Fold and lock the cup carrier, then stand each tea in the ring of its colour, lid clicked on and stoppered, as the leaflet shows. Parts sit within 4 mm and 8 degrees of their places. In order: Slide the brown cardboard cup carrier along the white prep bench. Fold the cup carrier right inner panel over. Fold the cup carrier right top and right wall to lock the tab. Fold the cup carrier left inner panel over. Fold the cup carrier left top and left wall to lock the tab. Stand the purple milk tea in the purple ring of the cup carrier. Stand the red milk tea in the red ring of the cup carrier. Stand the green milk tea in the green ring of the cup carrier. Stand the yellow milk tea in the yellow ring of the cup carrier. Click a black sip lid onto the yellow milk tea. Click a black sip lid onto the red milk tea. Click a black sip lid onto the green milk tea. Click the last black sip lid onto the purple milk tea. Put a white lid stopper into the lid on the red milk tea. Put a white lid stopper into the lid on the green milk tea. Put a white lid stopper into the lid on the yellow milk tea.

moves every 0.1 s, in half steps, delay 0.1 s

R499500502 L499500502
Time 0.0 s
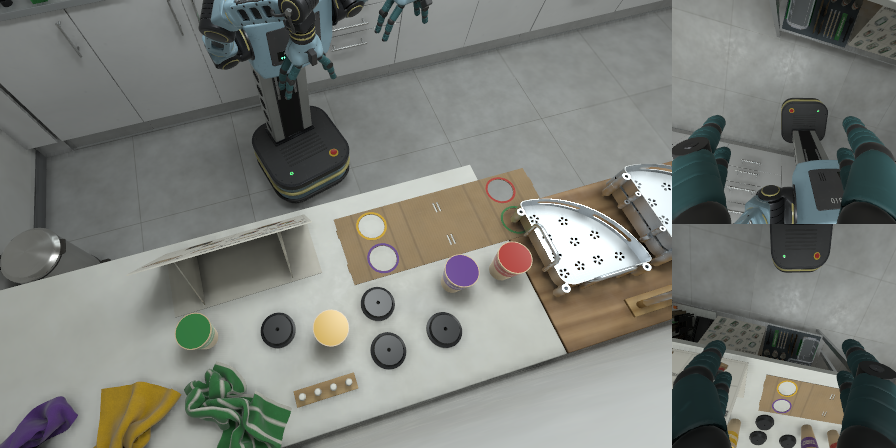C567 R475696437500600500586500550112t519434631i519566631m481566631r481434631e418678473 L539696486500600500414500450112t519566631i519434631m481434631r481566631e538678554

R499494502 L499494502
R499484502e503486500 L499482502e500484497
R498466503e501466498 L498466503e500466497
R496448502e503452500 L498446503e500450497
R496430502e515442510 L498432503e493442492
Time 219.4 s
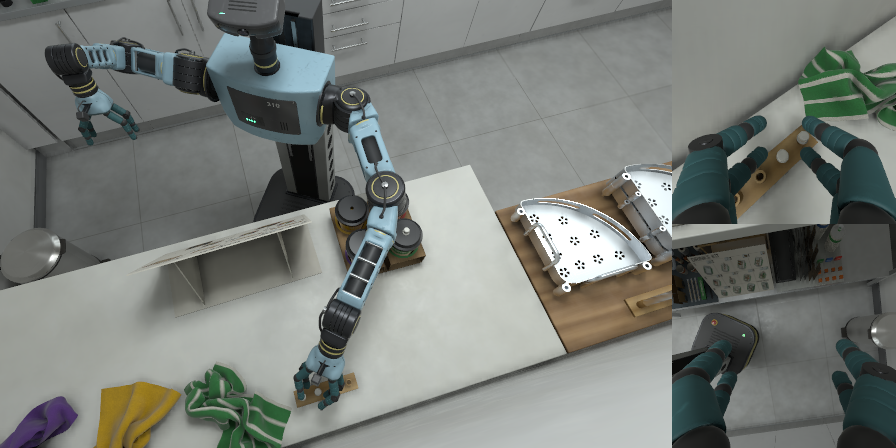C567 R334728421504596473401501487103t519440631i519560632m481560631r481440631e331726493 L479754252471570434409500541034t519525631i519475631m481475631r481526631e522710360

L502516502
L502532500
L502548500
L502550500
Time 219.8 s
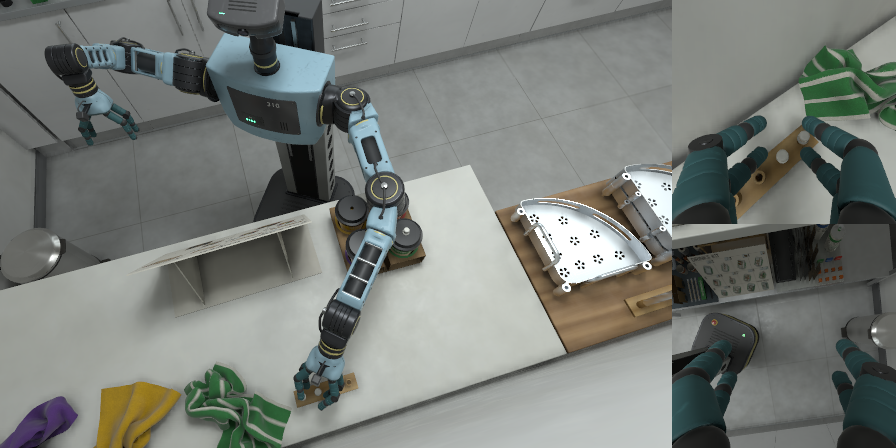C567 R334728421504596473401501487103t519440631i519560632m481560631r481440631e331726493 L479755252471570434409500541034t519525631i519475631m481475631r481526631e522711360

L500538502
hold
hold
Lt500494500i500506500m500506500r500493500
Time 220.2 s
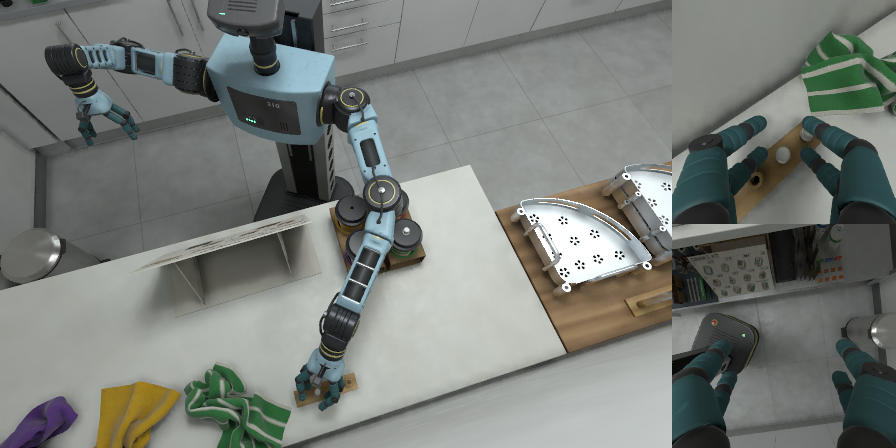C567 R334728421504596473401501486103t519440631i519560632m481560631r481440631e331726493 L479762252471569434409500541034t519525631i519475631m481475631r481526631e521714360

Lt500497499i500502499m500502499r500497499
Lt500495498i500508498m500507498r500492497
Lt500495500i500505500m500505500r500494500
Lt500497501i500504501m500503501r500496501
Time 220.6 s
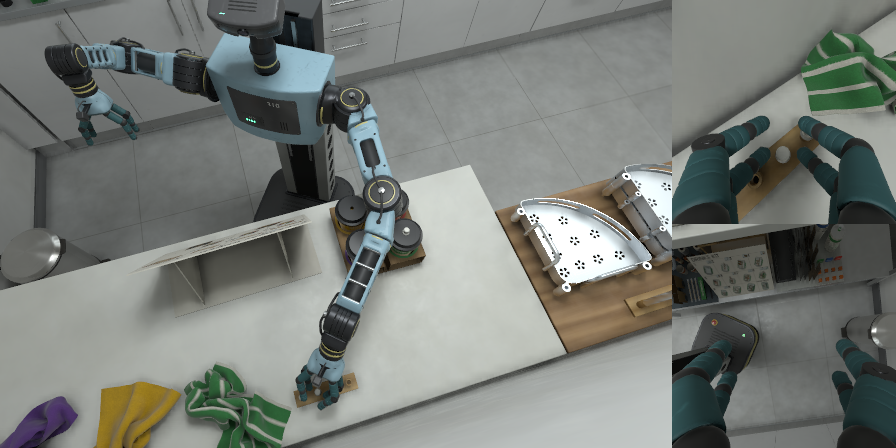C567 R334728421504596473401501487103t519440631i519560632m481560631r481440631e331726493 L479762252471569434409500541026t519521630i519479630m481478630r481521631e521714360

Lt500497501i500503501m500502501r500498501
Lt500496500i500504500m500504500r500497500
Lt500499500i500501500m500501500r500498500
Lt500496499i500506498m500506498r500493498
Lt500498500i500501500m500502500r500498500
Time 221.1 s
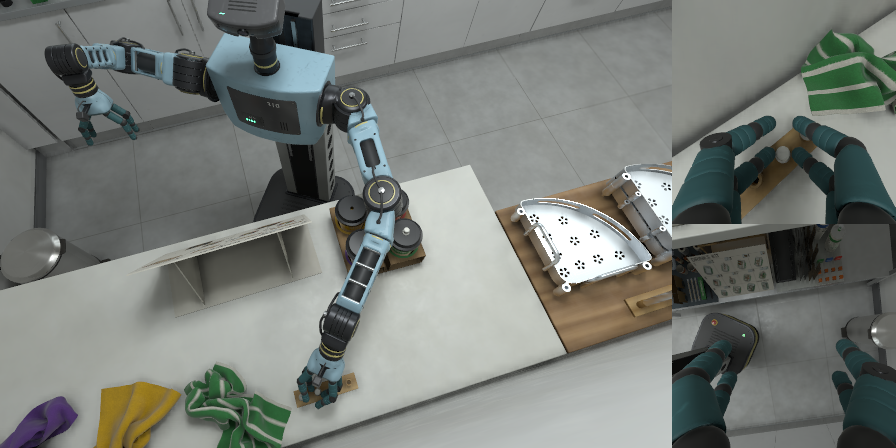C567 R334728421504596473401501487103t519440631i519560632m481560631r481440631e331726493 L479762252471569434409500541014t519516631i519485631m481484631r481515631e521714360

Lt500497499i500504499m500504499r500496499
Lt500495498i500507497m500508497r500492497
Lt500493497i500511496m500512496r500488495
Lt500502501i500497501m500500501r500501501
Li500494503r500502501
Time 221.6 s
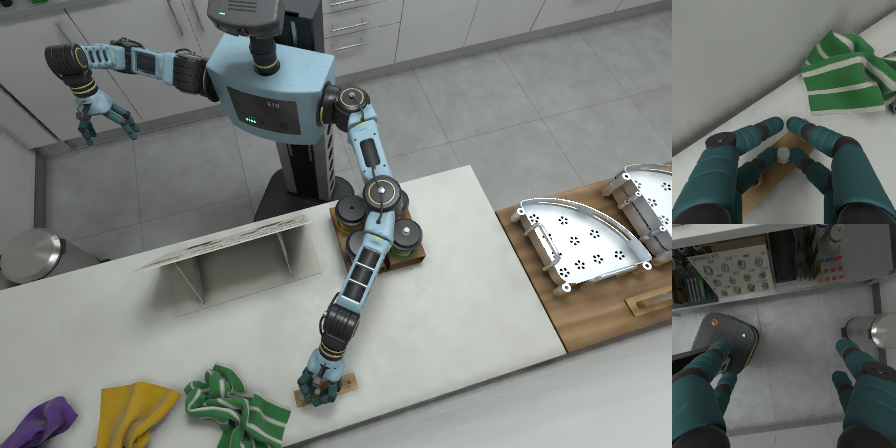C567 R334728421504596473401501487103t519440631i519560632m481560631r481440631e331726493 L479762252471569434409500541000t519509629i519493628m481486630r481513630e521714360

hold
hold
L501482504m500501500
L503464508500502500500
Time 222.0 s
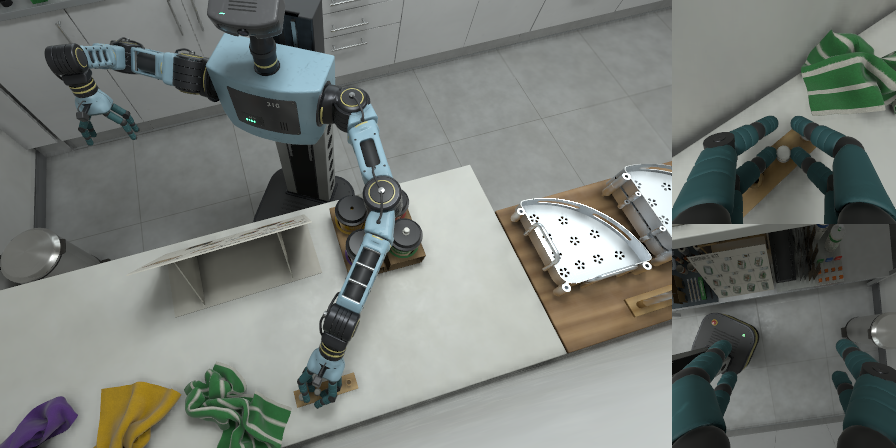C567 R334728421504596473401501487103t519440631i519560632m481560631r481440631e331726493 L479762252471569434409500541011t519514631i519486631m481485631r481515631e521714360

L508446535500514500500
L515438569500528500500
L525436609500540500500
L532436641502548500500r500499500
